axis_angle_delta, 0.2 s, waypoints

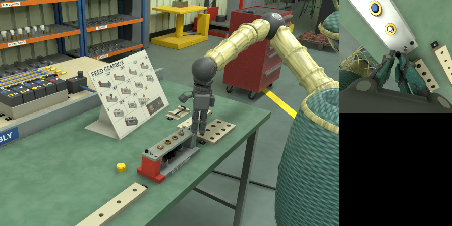R 521 42 930, 0 0 -100, 60 -80 0, 12. Base. Camera -40 1022 1527, 52 -73 -44, -80 -60 4

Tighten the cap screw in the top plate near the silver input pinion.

position: -0.4 0.9 0.0; rotation: 0.00 0.00 -1.00 26.5; gripper: 0.0
base: 0.0 0.0 0.0
